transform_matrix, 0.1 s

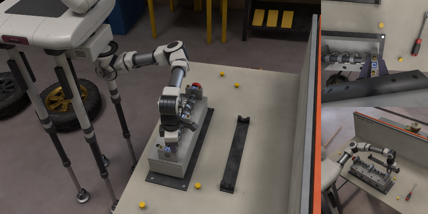R 671 -333 1018, -1 0 -100, 28 -96 0, 19. Base. Camera 1005 -1088 1997, -32 66 -68, 93 34 -11
matrix: 0.959 0.285 -0.010 0.671 0.285 -0.959 0.002 -0.333 -0.009 -0.005 -1.000 1.018; gripper: 0.019
base: 0.000 0.000 0.000

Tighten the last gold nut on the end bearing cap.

matrix: 0.959 0.283 -0.009 0.671 0.283 -0.959 0.002 -0.333 -0.008 -0.004 -1.000 1.012
